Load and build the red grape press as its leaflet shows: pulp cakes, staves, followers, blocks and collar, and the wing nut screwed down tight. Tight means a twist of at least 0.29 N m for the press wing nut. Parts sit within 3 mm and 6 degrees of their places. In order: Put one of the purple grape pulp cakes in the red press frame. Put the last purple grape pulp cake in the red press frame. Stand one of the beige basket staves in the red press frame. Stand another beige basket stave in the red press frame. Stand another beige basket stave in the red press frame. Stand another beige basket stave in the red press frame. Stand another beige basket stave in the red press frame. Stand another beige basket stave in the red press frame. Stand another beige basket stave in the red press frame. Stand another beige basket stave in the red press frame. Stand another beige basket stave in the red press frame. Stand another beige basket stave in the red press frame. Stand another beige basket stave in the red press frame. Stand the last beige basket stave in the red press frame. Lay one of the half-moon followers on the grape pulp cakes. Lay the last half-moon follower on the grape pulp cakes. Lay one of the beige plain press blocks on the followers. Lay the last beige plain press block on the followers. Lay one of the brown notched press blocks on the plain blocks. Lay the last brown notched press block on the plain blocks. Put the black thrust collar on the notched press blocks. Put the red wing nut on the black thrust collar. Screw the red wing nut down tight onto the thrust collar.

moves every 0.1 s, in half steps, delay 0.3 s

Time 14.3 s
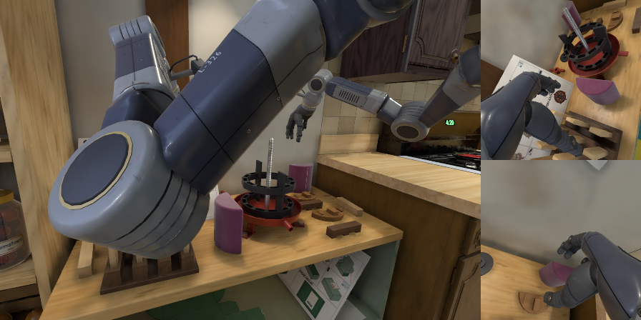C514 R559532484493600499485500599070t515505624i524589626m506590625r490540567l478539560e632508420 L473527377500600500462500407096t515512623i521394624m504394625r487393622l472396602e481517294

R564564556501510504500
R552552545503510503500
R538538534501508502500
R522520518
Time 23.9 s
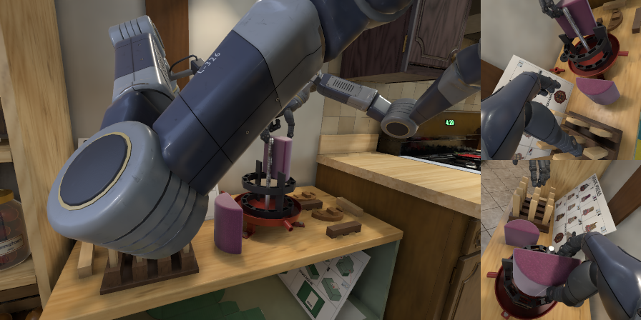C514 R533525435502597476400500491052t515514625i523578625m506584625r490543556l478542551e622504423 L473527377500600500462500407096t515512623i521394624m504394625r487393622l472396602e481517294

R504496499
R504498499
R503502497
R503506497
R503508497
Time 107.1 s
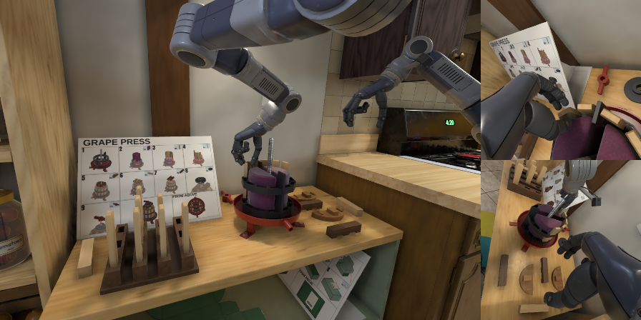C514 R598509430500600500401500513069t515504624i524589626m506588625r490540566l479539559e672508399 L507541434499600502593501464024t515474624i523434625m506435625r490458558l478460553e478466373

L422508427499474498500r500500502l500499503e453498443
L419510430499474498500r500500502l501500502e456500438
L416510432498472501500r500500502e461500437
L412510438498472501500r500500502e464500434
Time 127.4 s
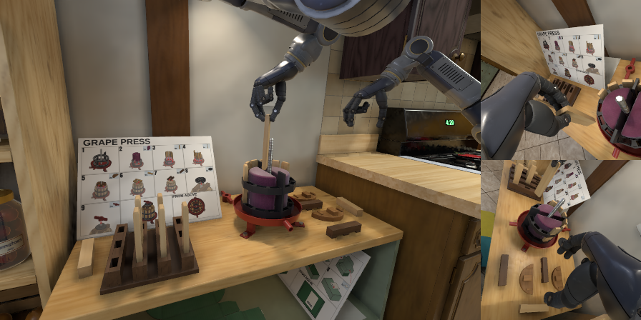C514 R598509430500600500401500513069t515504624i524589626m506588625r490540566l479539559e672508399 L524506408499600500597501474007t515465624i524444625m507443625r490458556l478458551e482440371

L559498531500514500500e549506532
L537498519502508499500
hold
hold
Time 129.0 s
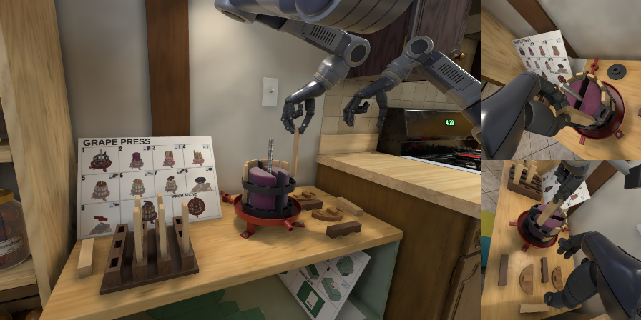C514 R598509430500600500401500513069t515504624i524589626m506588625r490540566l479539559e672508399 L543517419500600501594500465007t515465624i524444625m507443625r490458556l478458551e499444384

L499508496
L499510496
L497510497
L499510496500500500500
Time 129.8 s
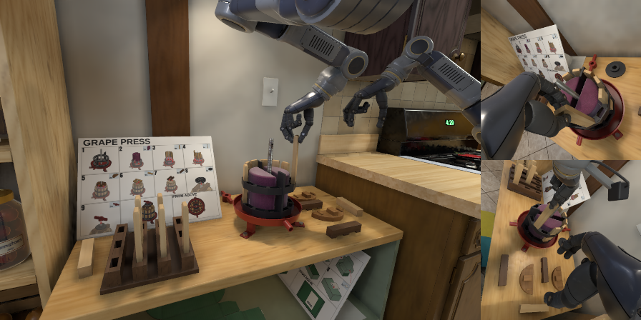C514 R598509430500600500401500513069t515504624i524589626m506588625r490540566l479539559e672508399 L543522419500600502594500465007t516465624i524444625m507443624r490457556l478458551e499447385

L497492497
L499492498
hold
hold
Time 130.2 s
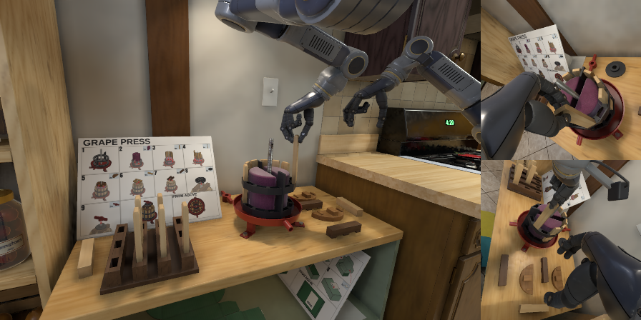C514 R598509430500600500401500513069t515504624i524589626m506588625r490540566l479539559e672508399 L543521419500600501594500465006t516464624i524444625m507443624r490457556l478458551e499446385

hold
hold
hold
L496500495
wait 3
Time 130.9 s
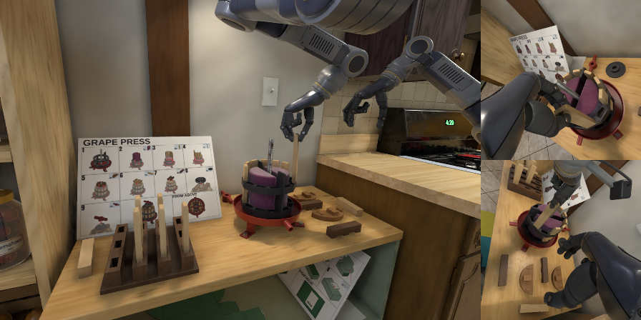C514 R598509430500600500401500513069t515504624i524589626m506588625r490540566l479539559e672508399 L543521419500600501594500465007t516465624i524443625m507443625r490457556l478458551e499446385

L500498497503504503500
L502498496504506507500
hold
L500502497
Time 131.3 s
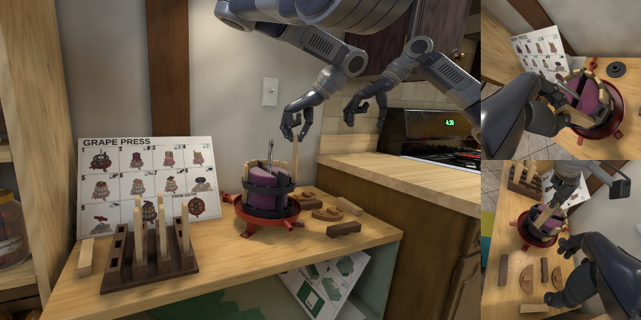C514 R598509430500600500401500513069t515504624i524589626m506588625r490540566l479539559e672508399 L543521419500600501594500465007t516465624i524443625m507443625r490457556l478458551e499446385

L499504498501500502500t501483494
L497506497
L499510496
L499512496
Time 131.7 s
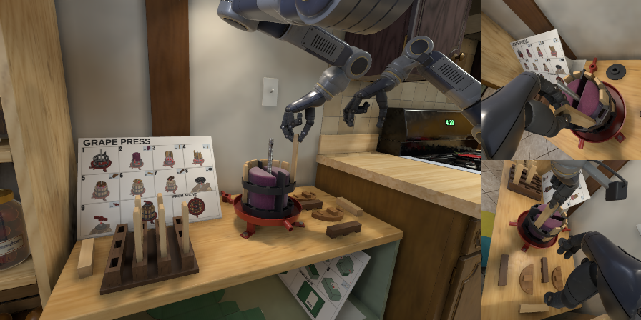C514 R598509430500600500401500513069t515504624i524589626m506588625r490540566l479539559e672508399 L543521419497600503593504463007t516465624i524443625m507443625r490457556l478458551e501446385

hold
L499500498
hold
hold
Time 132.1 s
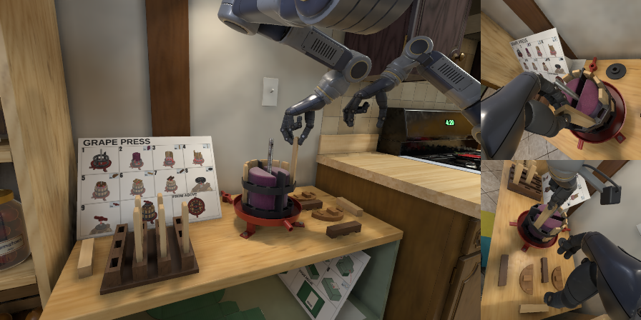C514 R598509430500600500401500513069t515504624i524589626m506588625r490540566l479539559e672508399 L543523419496600503593505463007t516465624i524443625m507443625r490457556l478458551e501448386

L500514497e505504503
L499530498500498500500e508514506
L499542498e506524508
L497550497e506530508
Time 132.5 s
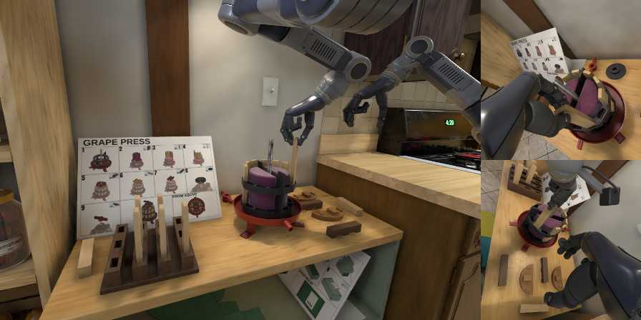C514 R598509430500600500401500513069t515504624i524589626m506588625r490540566l479539559e672508399 L543524419496600503593505463007t516465624i524443625m507443625r490457556l478458551e501448386

L499550496e506530508
L499546496e505526506
L499540496
L500532497
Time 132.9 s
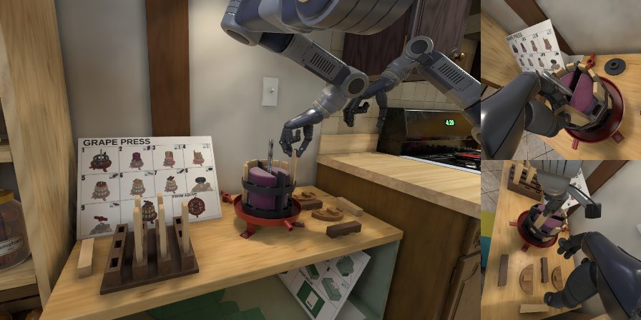C514 R598509430500600500401500513069t515504624i524589626m506588625r490540566l479539559e672508399 L543535419496600503593505464007t516465624i524443625m507443625r490457556l478458551e503454388

L499528498
L499528498
L497522497
L499514496
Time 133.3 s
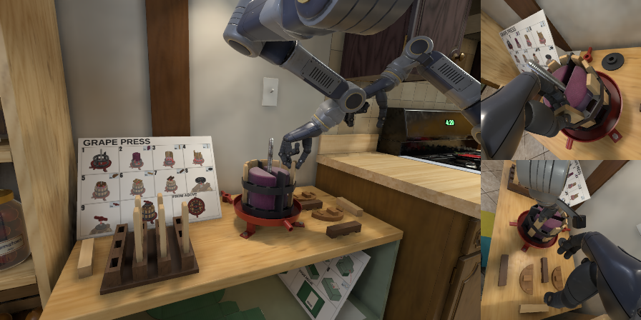C514 R598509430500600500401500513069t515504624i524589626m506588625r490540566l479539559e672508399 L543543419496600503593505464007t516465624i524443625m507443625r490457556l478458551e504459389

hold
hold
hold
Lt501487496i499507498m499506498
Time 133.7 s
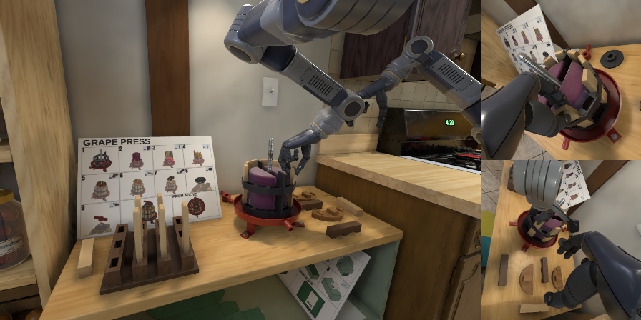C514 R598509430500600500401500513069t515504624i524589626m506588625r490540566l479539559e672508399 L543546419496600503593505464007t516465624i524444625m507443625r490457556l478458551e505461389

Lt500495499i500502499m500502499
Lt500501500i500499500m500499500
L499502498t500502500i500497500m500498500
Lt500503500i500496500m500497500
Lt500503500i500495501m500496500
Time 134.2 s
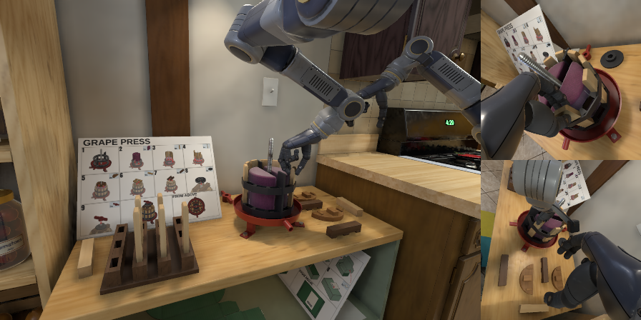C514 R598509430500600500401500513069t515504624i524589626m506588625r490540566l479539559e672508399 L543546419496600503593505464010t516467624i524443625m507442625r490457556l478458551e505461389

Lt500504500i500491501m500495500r500501504l500501504
Lt500502500i500491501m500494501r500501503l500501503
Li500490501r500502507l501502506
Li501493500m499496501r500501504l500500503
Ll500500503
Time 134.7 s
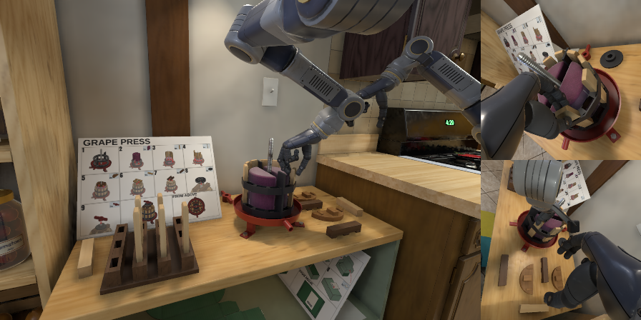C514 R598509430500600500401500513069t515504624i524589626m506588625r490540566l479539559e672508399 L543546419496600503593505464017t515471624i523439625m507438625r490458558l478459553e505461389

Li501497500r500500502l500500502
Li500502500m500497501r500500502
Li500504500r500500502
Li500505500r500500502l500500501
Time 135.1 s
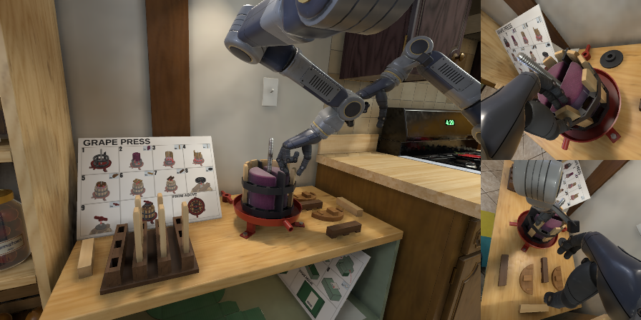C514 R598509430500600500401500513069t515504624i524589626m506588625r490540566l479539559e672508399 L543546419496600503593505464023t515471624i524431625m506435625r490459562l478460557e505461389

hold
Li499504500
Lm500498501
Ll501501501
Lt500503500i500499500m501496501
Li500498500
L499500496i500497500
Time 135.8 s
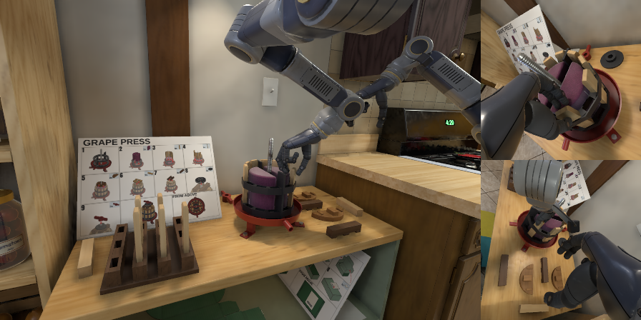C514 R598509430500600500401500513069t515504624i524589626m506588625r490540566l479539559e672508399 L543546419496600503593505464021t515471624i523436626m506434625r490459566l478461559e505461389

hold
Li500498500
hold
L500496497
L499476496m500498501e499480498
L492456491m499500500
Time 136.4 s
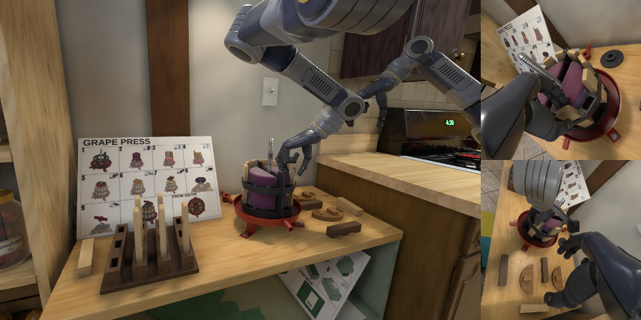C514 R598509430500600500401500513069t515504624i524589626m506588625r490540566l479539559e672508399 L543546419496600503593505464027t515474624i523433625m507432625r490459566l479461560e505461389

L467456470500492500500m499502499
L440470443499484498500e443476472
L425482427499480498500e431478463
L418488422499480498500e428482456
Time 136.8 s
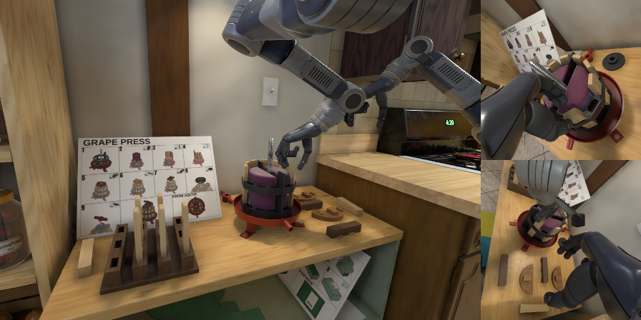C514 R598509430500600500401500513069t515504624i524589626m506588625r490540566l479539559e672508399 L540539416496600503594505466027t515474624i524433625m506431626r490459566l479461560e501456387

L418490422499480498500e431484451
L418492422499478498500e433484444
L415494425500478500500e431482435
L413496429500478500500e432482427
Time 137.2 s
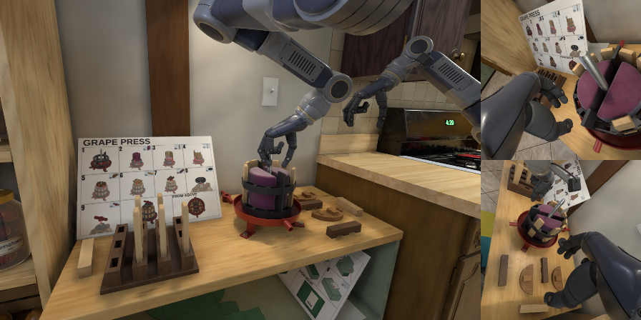C514 R597509430500600500401500513069t515504624i524589626m506588625r490540566l479539559e672508399 L523536401497600502598503480027t515474624i524433625m506432625r490459566l479461560e485452378

L410500432497478500500e435480418
L408504436497478500500e443478412
L406508440499478498500e447482401
L403510445500478500500e440508383
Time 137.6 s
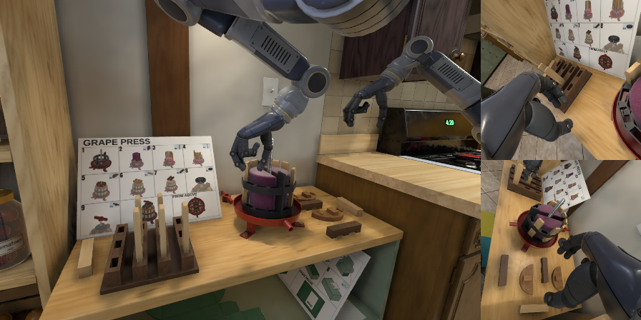C514 R598509430500600500401500513069t515504624i524589626m506588625r490540566l479539559e672508399 L504535385498600501600502497027t515474624i524433625m506432625r490459566l479461560e471447362

L401512449500480500500e446530371
L401516452500480500500e465520381
L398520455500478500500e484498399
L399522459500478500500e495490419
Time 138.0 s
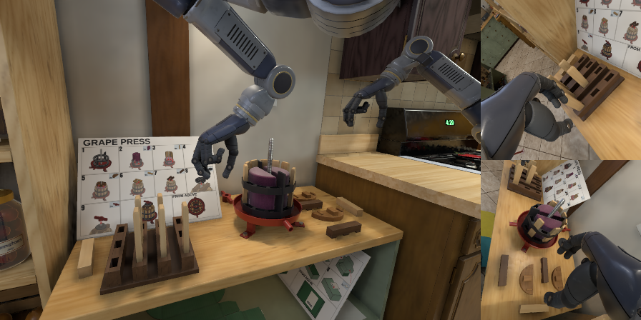C514 R597509430500600500401500513069t515504624i524589626m506588625r490540566l479539559e672508399 L483538373499600500599501513027t515474624i524432625m506432625r490459566l479461560e459448336

L401520462500480500500e501492432
L405518464500482500500e502494439
L422516468500484500500e503500459
L447510476500488500500
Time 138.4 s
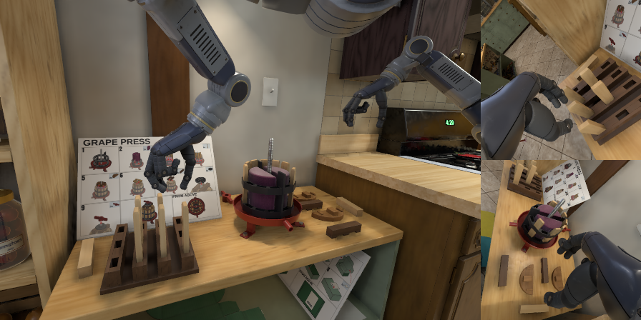C514 R597509429500600500401500513069t515504624i524589626m506588625r490540566l479539559e672508399 L461542364500600500596500528027t515474624i524432625m506432625r490459566l479461560e457447317

L474504488
L493500495
hold
hold
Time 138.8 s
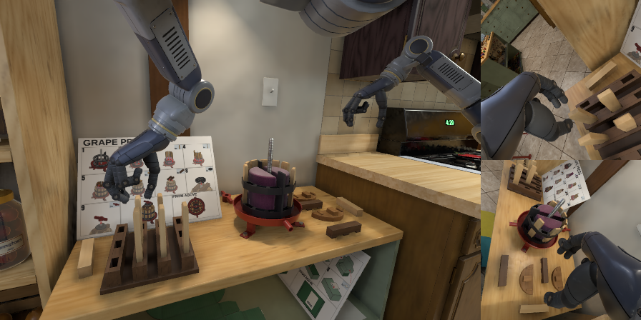C514 R597509429500600500401500513069t515504624i524589626m506588625r490540566l479539559e672508399 L448545359500600500593500537027t515474624i524432625m506432625r490459566l479461560e457447310

hold
hold
L503500500
L504500502
hold
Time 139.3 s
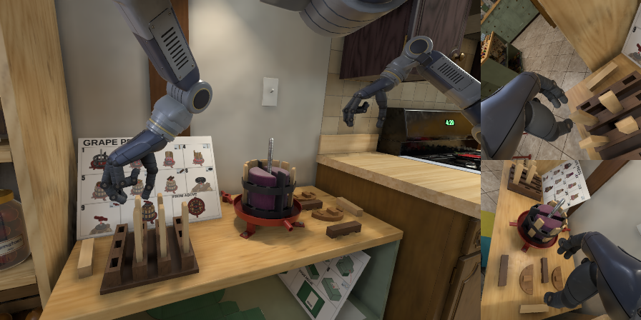C514 R597509430500600500401500513069t515504624i524589626m506588625r490540566l479539559e672508399 L448545359500600500593500536027t515474624i524432625m506432625r490459566l479461560e457447309

hold
L502498499
hold
L502510499
L503530497e492540494
L503542497e492558496
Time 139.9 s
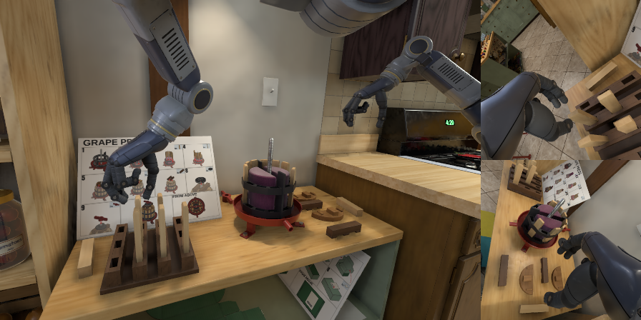C514 R597509430500600500401500513069t515504624i524589626m506588625r490540566l479539559e672508399 L449545360500600500593500536027t515474624i524432625m506432625r490459566l479461560e457447310

L500544497e493556495
L500532497e496540495
Le499522496
hold
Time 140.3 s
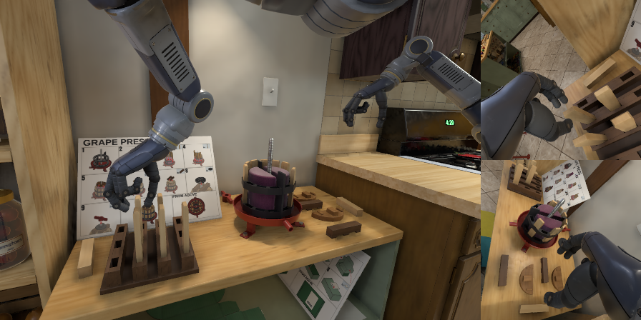C514 R597509430500600500401500513069t515504624i524589626m506588625r490540566l479539559e672508399 L449552360500600500593500536027t515474624i524432625m506432625r490459566l479461560e456457309

L503498500
hold
Lt500495500i500505500m500505500
hold
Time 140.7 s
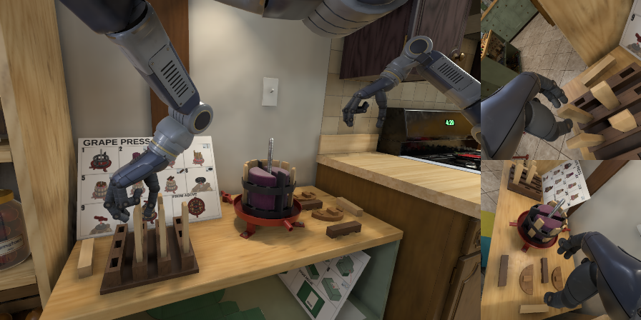C514 R597509429500600500401500513069t515504624i524589626m506588625r490540566l479539559e672508399 L449555359500600500593500536027t515474624i524432625m506432625r490459566l479461560e455460308

Li500505500
Lt500496500i500506500m500505500
Lt500496500i500505500m500505500
Lt500496500i500506500
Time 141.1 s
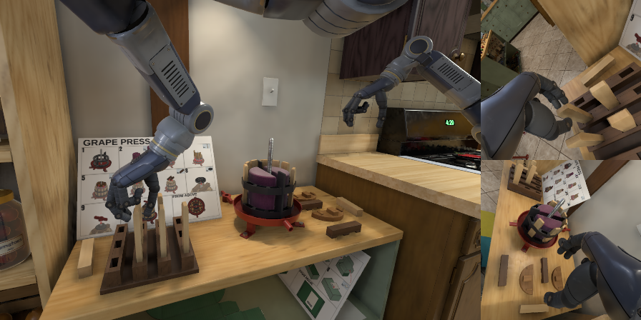C514 R597509430500600500401500513069t515504624i524589626m506588625r490540566l479539559e672508399 L449555360500600500593500536019t515470624i524437626m506436625r490459566l479461560e455460308

Lt500496500i500506500m500505500
Lt500501500i500501500m500505500
Lm500502500
Lt500491497i499505498m500502498l500500499
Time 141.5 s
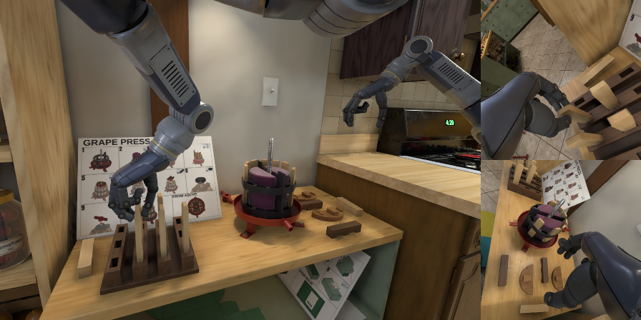C514 R597509430500600500401500513069t515504624i524589626m506588625r490540566l479539559e672508399 L449555360500600500593500536010t515467625i524442626m506441625r490459566l479461560e455460308

Lt501482495i499509497m500504497r500500497l500500497
Lt502478492i498511496m500507496l501500497
L500484497t502480493r500500497
L500458497r500500497l501499497
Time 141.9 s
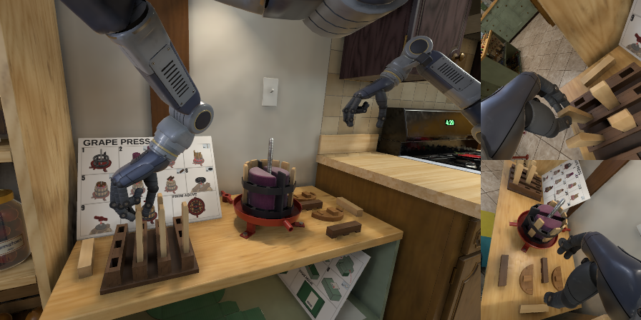C514 R597509430500600500401500513069t515504624i524589626m506588625r490540566l479539559e672508399 L449555360500600500593500536009t515467624i524444626m506443625r490459566l479461559e455460308

L502430499m499508496e507448486
L503408497i498511496r500500497e513432481
L502394499r500500497l500500498e516444466
L503388500e516476453
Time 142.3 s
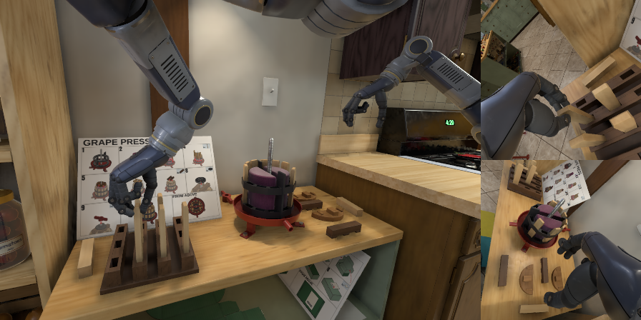C514 R597509430500600500401500513069t515504624i524589626m506588625r490540566l479539559e672508399 L449549359500600500593500536007t515465624i524444626m507443625r490460562l479461555e456454306

L503388500500502500500r500499497l500500498e515492452
L506390501500504500500e511502460
L518402509500512500500e507504476
L538424521500524500500t503482493r499499499l500499499e498514494
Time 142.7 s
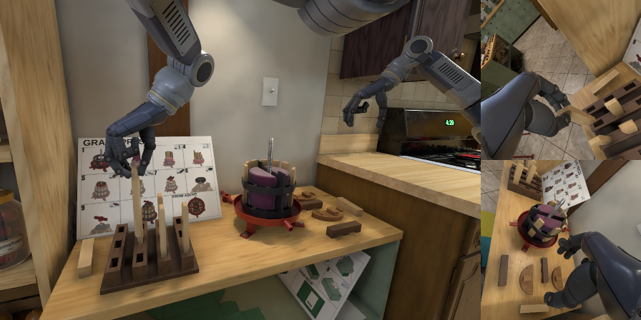C514 R597509430500600500401500513069t515504624i524589626m506588625r490540566l479539559e672508399 L449526360500600500593500536007t515465624i525444626m506443625r490460559l479460553e460446297

L553450529500532500500e492516509
L556478534500536500500
L559496534499538498500i497511496r500499499l500499499
L559500534499540498500
